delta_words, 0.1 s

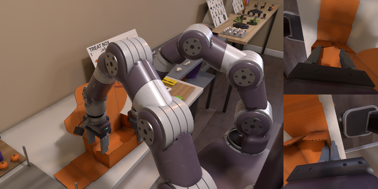R 16 684 749, 0 100 0, 75 0 -66, 7. L -138 642 658, -2 100 1, -77 -2 64, 60. Base. Camera 1526, 2 53 85, 100 -4 0

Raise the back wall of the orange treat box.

R left 1 down 5 cw 1 open 17 L down 6 tipnear 1 tipright 2 open 1 B500500500
